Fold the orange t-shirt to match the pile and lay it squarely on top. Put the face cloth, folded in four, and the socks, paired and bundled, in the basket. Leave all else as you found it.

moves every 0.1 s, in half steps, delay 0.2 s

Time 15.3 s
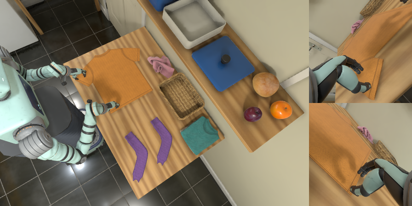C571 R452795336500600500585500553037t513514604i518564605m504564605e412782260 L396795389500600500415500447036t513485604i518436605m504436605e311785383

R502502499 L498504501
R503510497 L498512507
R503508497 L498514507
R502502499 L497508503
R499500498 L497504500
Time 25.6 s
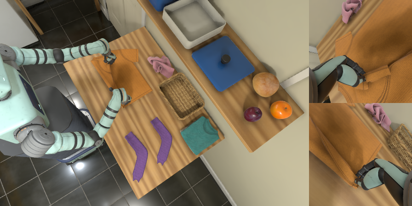C571 R470796346464591478577542548000t513536603i519546605m504545604e433772284 L441796419464590478424457451000t511465603i517455605m503455604e367763409

R501496502t503520490i498486493m500494497 L504496502t505479490i499516493m501507497
R503496503t501507497i498495497m500500499 L504496502t503492497i500506497m501501499
R501496502t500496501i498502500m500504501 L504496502t502502501i500498500m501497501
R503496500t500489502i499508501m500508501 L504496502t502510501i500491500m500491501
R503498500t501490502i499505501m500505501 L504496502t502507501i500495500m500496500
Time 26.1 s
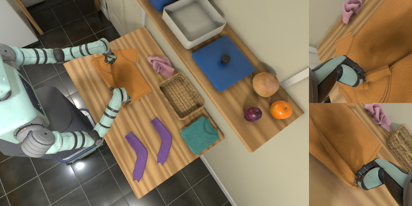C571 R471796346464591478577542548000t512536603i519546605m503546604e433771284 L443796420464591478424458451000t511465603i518455605m503454605e368762409

R503498503t500488501i500509500m500508500 L504496502t501510501i500492500m500493500
R503496503t500497500i500502500m500502500 L503496503t500503500i500498500m500498500
R503496500t500494500i500506500m500506500 L504496505t500507500i500494500m500494500
R503496500t500498500i500502500m500502500 L505496503t500502500i500498500m500498500
R503496500t500494500i500506500m500506500 L504496502t500506500i500493500m500494500
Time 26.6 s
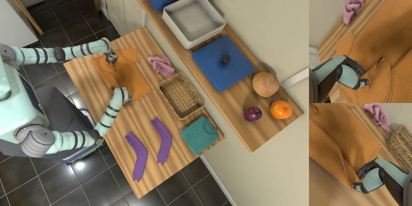C571 R472796347464591478577542548018t513524604i518555605m503555605e434770285 L444796421464590478424457451017t513475605i518446605m503446605e370761409

R501496502t500498500i500502500m500502500 L504496502t500502500i500498500m500498500
R503496503t500494500i500506500m500506500 L504496502t500507500i500493500m500493500
R503496503i500505500 L503496503
hold
L499496498
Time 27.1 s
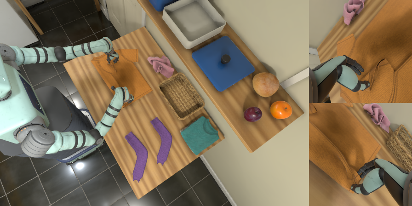C571 R473796348464591478577542548031t513518604i518561605m503562605e435770286 L446796422464590478424457452031t513482605i518439605m503439605e371759409

hold
hold
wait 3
R509496505503500495500 L514498512501500494500
R520494512507500487500 L532502523504500489500
R528492519509500482500 L539502525507502489500
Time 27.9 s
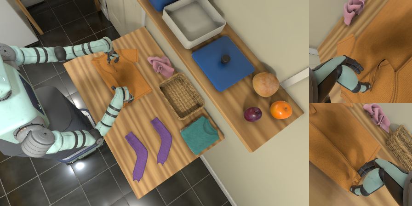C571 R473796348464591478577542548036t512515604i518564605m503564605e435770286 L446796422464591478424458451036t512485605i518436605m503436605e372759410

R530490522512500483500 L537498524507500487500
R529486520512500483500 L530492522509500482500
R527482517511500481500 L521486516512500480500
R524474517512500480500 L513474513514500479500
R521466516513500482500 L510462510514500479500
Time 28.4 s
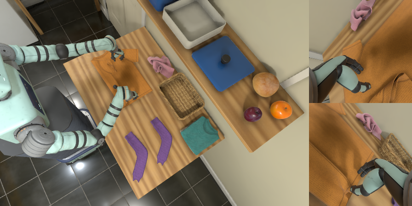C571 R482795353477596486582527551036t512515604i518564605m503564605e438767285 L456797428474595483419469450037t512485605i518436605m503436605e376753411

R521462514510500484500 L508456507512500480500
R521458514510500484500 L506452508511500481500
R521456514509500485500 L505448506511500481500
R518460513508500488500 L503450503510500484500
R509474508507500492500 L500468503505500491500
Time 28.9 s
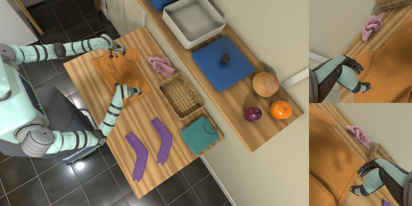C571 R489786358494600496585508553036t512515604i518564605m503564605e441765285 L460787432493600495415491447037t512485605i518436605m503436605e371756414

R501490502
hold
hold
B501500500
B509500500
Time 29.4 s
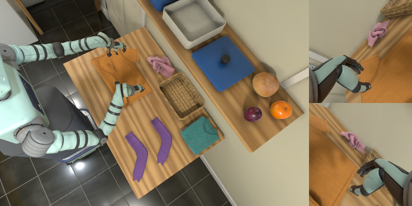C571 R492781360500600500585500553036t512515604i518564605m503564605e442764285 L461781433500600499415500447037t512485605i518436605m503436605e369756415

B523500500
B534500500
R511506507498500501500 B536500500
R505502503 B530500500
B517500500
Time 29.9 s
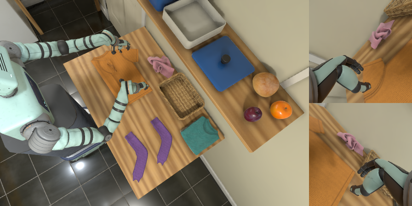C571 R501781366500600500585500553036t512515604i518564605m503564605e450763290 L470781438500600499415500447037t512485605i518436605m503436605e377756420

hold
hold
hold
hold
hold
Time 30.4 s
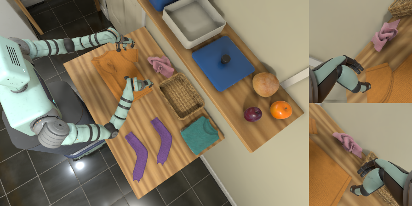C571 R505780369500600500585500553036t512515604i518564605m503564605e456764294 L474780441501600500415500447037t512485605i518436605m503436605e383757424

hold
hold
hold
hold
R503512503t500501500i500499500m500499500 L507512505
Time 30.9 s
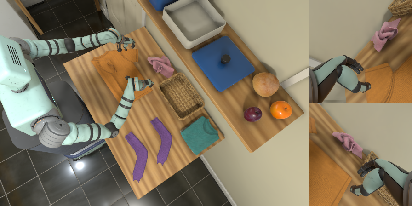C571 R507781370499600500585501553036t512515604i518564605m503564605e457764294 L476781442500600499415500447037t512485605i518436605m503436605e384756424

R509530511t500504500i500498500 L518530509
R510536512t501510498i500494499m500497499 L522536511
R509534511t500501500i500499500m500499500 L519534511
R506532511t500504500i500497500m500498500 L516532510502500499500
R506532511t500498501i500499501 L516530507
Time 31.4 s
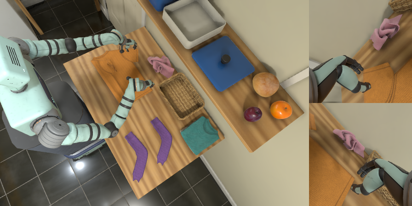C571 R508788372499600500585501553028t513521604i518561605m503562605e456764295 L479788444500600499415499447037t512485605i518436605m503436605e386755423

R507532512t500502500i500498500 L518532509
R509530511t501510498i500493498m500496499 L516530510502498499500
R505516506t500499500i500499500m500498500 L508518507
R500502500i500502500
hold
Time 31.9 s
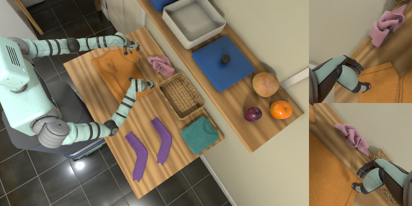C571 R511797375499600500585501553020t513525603i518556604m503559605e456763297 L484797447500600500416500446037t512485605i518436605m503436605e391751421

hold
R497498500
R496506498 L499504498
R495512497 L497514497
R495512497 L495514497
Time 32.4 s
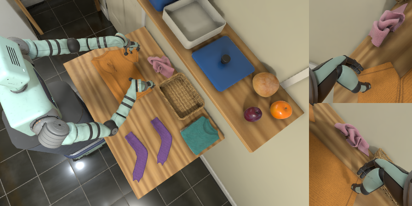C571 R511798375500600500585500553027t513520604i518560605m503559605e456763297 L485798447500600500416500446037t512485605i518436605m503436605e391751421

R495510497 L495510497
R496506498
R497504500
L497502500
R499502498 Lt500501500
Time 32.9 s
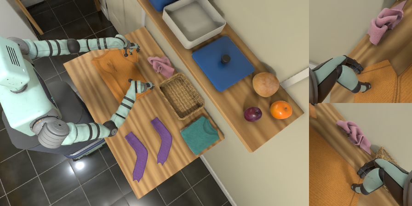C571 R510801374500600500585500553026t513520604i518560605m503559605e455764297 L484801447501600500416501446037t512485604i518436605m503436605e391752420

Ri500500501
Rt500499501m501501501 L497504500
Rt500498501 L497502500
Lt501501500
Lm500499500
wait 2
Rm499501500
hold
Rt500497500i499500499
R499502498
Rt500499500i500498500m500499500 Lt500499500i500502500m500501500
Rt501505500i500497500 L496502498t500493500i500504500m500502500
R495502497t501513497i500492498m500496499 L493502498t501483497i500511498m500505499
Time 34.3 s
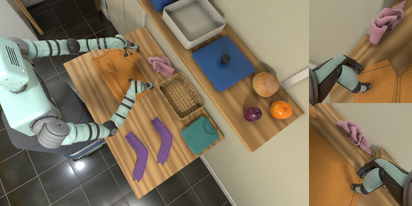C571 R510801374500600500585500553027t513520604i517559605m503559605e455764297 L484801447501600500416501447037t513485604i518436605m503436605e391752420

Rt502522493i500487496m500493498 L493502498t502473492i500517496m500509498
R496502498t503526490i500484495m501491497 L493502498t503473490i499518495m500511497
R496500498i500487496m501493498 L493500498t502482493i499513496m500509498
R495498497m500495499 L492500496m500507499
R495500497i499489496m500496500 L492500496t501491497
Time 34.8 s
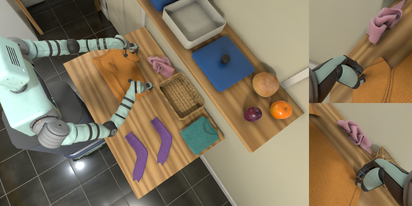C571 R509801374500600500585500553000t514537600i518549603m504551603e455765296 L483801446500600500415500447002t514463599i517450602m503446603e390753420

R495502497t501513494i499488495m500496499 L493502495t501490496i500511497m500504500
R495502497t501512495i499488496 L495502497
Rt502513494i499487495m500496499 L493504495t502489495i500513496m501505499
R496502498500500500500t502515493i499485495m500495499 L492504496t502486494i500514495m501506498
R495502497t502516492i499484494 L492504496t502485493i500515494
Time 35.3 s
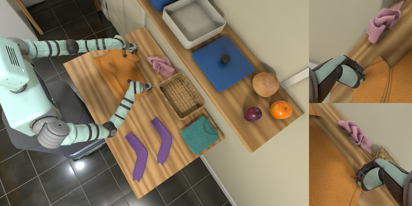C571 R508801374500600500585500553000t514538600i518549604m504548603e454765296 L482801445501600500416501446000t514462600i517450604m503450603e389754420

R495504497t502517491m500495498 Lt502484492i499516494m500506498
R495504497t502518491i497484493m500494498 L493504495t502483492m500507498
R495502497 L492504496i498516493
Rt502519491 L493506498t503482491i500517493m500507497
Rt502519490m500494497 L494506499m500507497
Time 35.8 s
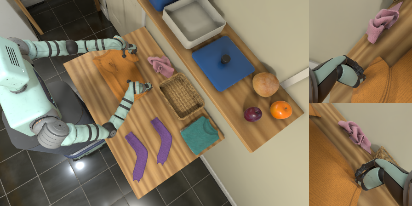C571 R507801373500600500585500553000t514538601i523545604m503546604e454766295 L481801445501600500416501447000t513462601i516451604m504452604e388756420

Rt502520490m500493497 L496504498t502481491i498518493
R497502497 Lt502481490i493513494m500507497
Rm501493497 Li493511495
L496504498t503481490i495513494m501508497
Ri493486494 Li499515493
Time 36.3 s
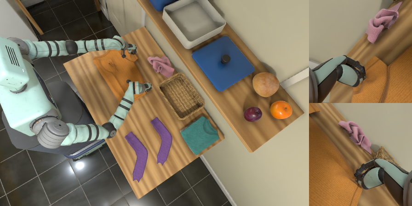C571 R507801373500600500585500553000t513540601i523544604m503547604e453766295 L481801444501600500416501446000t510461601i518455604m503453604e387756420

hold
Rm501492496 Lt504481490
Rt503520489 Li500515493
Rm500491496
Lt507480490
Li500515492
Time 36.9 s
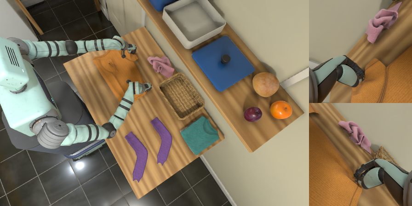C571 R507801373500600500585500553000t514539602i524543604m504547604e453766295 L481801444501600500416501446000t508461601i516455604m503452605e387756420

Lm500510495
hold
hold
R497496497500500497500 L496492498500500500500
R496484495502500496500 L492474496503500497500
R492476493503500495500t503521488i493487493 L488458494505502493500i499516492
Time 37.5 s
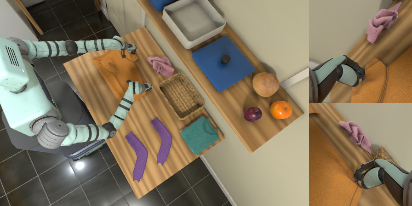C571 R507801373500600500585499553000t513539602i523543604m502546604e453766295 L481801444501600500416501446000t509461601i517455604m503452605e387756420

R488470492504500492500 L481452489505502493500
R487472490505500491500i494486493 L477454485505500493500
R487476490505500491500i497484492 L476458483505500491500
R487478490507500489500i497484492 L473462483505500491500
R485480491507500489500 L469466481505500491500
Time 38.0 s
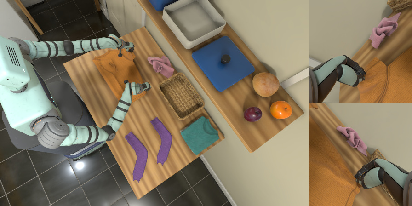C571 R505795371507600504584492553000t512540602i519544604m502546604e452768291 L477790442507600505415508447000t510461601i518455604m503452605e382760422

R484482490507500489500 L465470479507500489500t506480489
R486484488507500489500t505521489 L464474478507500489500
R486486488505500491500 L463476476505500491500
R486488488505500491500m502491496 L463478476505500491500
R486492488507500489500i497483491 L461484475505500491500
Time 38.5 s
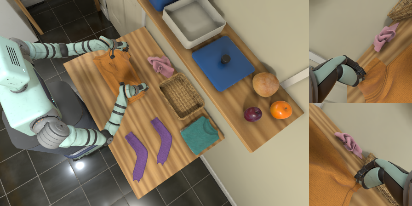C571 R502791369517598511583480552000t511540602i519544605m502546605e449772285 L468782437517598511417520448000t510461601i518455604m503452605e372767421

R487494490507500489500t505521488 L460490473507500489500e459520497
R488496492507500489500m501490495 L459496474507500489500
R488498492507500489500 L459502474507500489500
R489502493507500489500 L459506474507500489500
R491504492507500489500 L460510473507500492500
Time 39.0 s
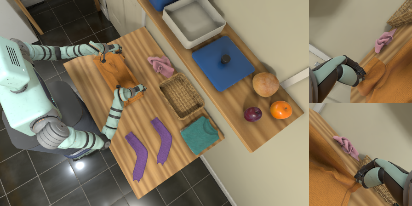C571 R499789367527595517580468550000t512540602i519544605m503547605e445774280 L458779430527595517419532450000t510461601i518456604m503452605e360773420

R491506492507500489500 L461514475507500492500
R492506493506500488500 L460516476507500489500
R493506495507500487500 L463518476507500487500
R495508497508500488500 L464522478507500487500e446506490
R497512497508500488500 L468528479508500488500
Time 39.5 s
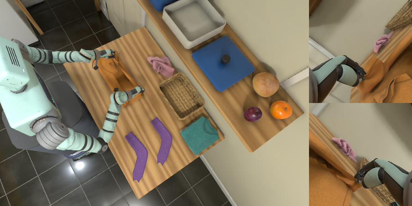C571 R497791365537590522576457548000t512540602i519544605m503547605e441777275 L447783423536590523423543452000t510461601i518456604m503452605e346778415

R497516497508500488500 L471534480507500489500
R500520497507500489500 L476538483507500489500
R502522499507500489500e494504492 L483540488507500489500
R500516500505500491500e496502495 L489530493505500491500
Re497500500 L495512497
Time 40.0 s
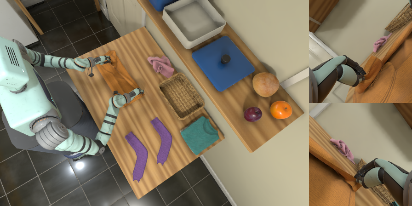C571 R497796365547583529571445544000t512540602i519544605m503547605e437778271 L440794418546583530429555456000t510461602i518456604m503452605e331781410

hold
hold
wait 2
R500498500
R502498499
hold
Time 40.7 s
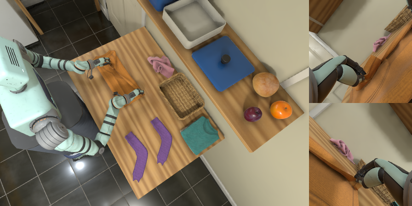C571 R497797365549582530570443544000t512540602i519544605m503547605e436778271 L440795418548582530430557456000t510461602i518456604m503452605e329781409

hold
hold
R499496498495498507500i497484492 L497496500496500508500
R499496498493498513500t503513494i497489495m501493497 L496496498491500515500t505488494i499510495m501507497
R497496497490500516500t502498500i498500499m501500499 L496496498490500516500t504502500i500500499m501500499
R497494497490500516500t502491502i500504500m501502500 L496494498491500515500t503509503i500495501m501498500
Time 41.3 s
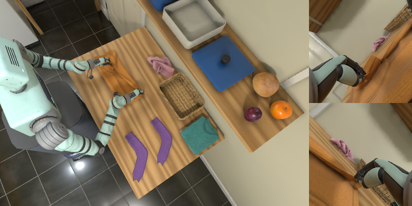C571 R498797365547583529570445545000t511540602i519544605m503547605e437778271 L439795418546584529429555456000t510461602i518456604m503452605e330781409

R496494498490500516500t503485503i501510501m501507500 L495494497491500515500t503515503i500490501m500493500
R495496497490500516500t504489502i501506501m501503500 L495496497490500516500t503512502i499493501m500496500e518498509
R495496497490500516500t501490501i500508500m500506500 L495496497490500516500t501511501i500492501m500493501
R495494497490500516500t500497500i500501500m500501500 L495494497490500516500t500503500i500498500m500498500
R493494498491500515500t499494500i500506500m500506500 L493494495490500516500t499506500i500494500m500494500
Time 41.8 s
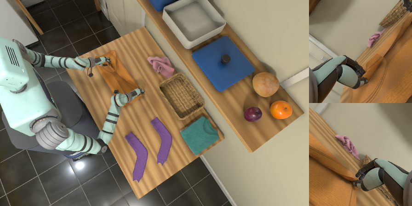C571 R496797364532593520578462550013t513527605i518552606m504552605e441776274 L438795417532593520421538451015t513475604i518447605m503447605e335780411

R493496498491500515500t499499500i500502500m500502500 L493496495491500515500t500501500i500499500m500498500
R495496497490500516500t500494500i500506500m500507500 L492496496491500515500t500506500i500494500m500493500
R493496495490500516500t500498500i500501500m500502500 L492496496490500516500t500502500i500498500m500498500
R489496493488500517500t500496500i500504500m500504500 L487496493489500519500t500505500i500495500m500495500
R485496491488500520500 L480498488488500520500
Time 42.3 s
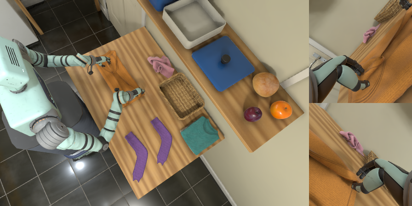C571 R495797363518598511583479552025t513520605i518558605m504558605e443775278 L436795416518598511417521448028t513481604i518440605m503440605e339781409

R480496488486500521500 L473498486486500521500
R477496485485500523500m500501500 L469498484488500523500
R476496486485500523500 L470498485488500523500
R476496486488500520500t500498500i500501500m500501500 L476498489486500521500
R476492486493494511500m500501500 L486494496492506512500e513500497
